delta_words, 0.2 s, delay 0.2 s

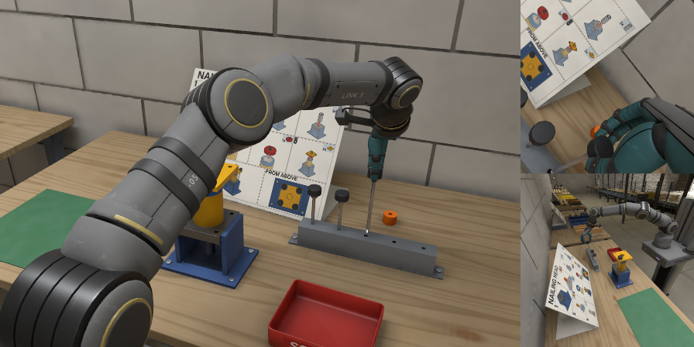R 218 422 796, -3 99 -12, 27 12 95, 20, tips 13 23 104, 21 55 105, 5 56 105. Base. Camera 605, 0 47 88, 100 0 0

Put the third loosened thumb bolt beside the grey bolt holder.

R left 2 down 3 tipaway 0 close 14t502519494i498491497m500492497
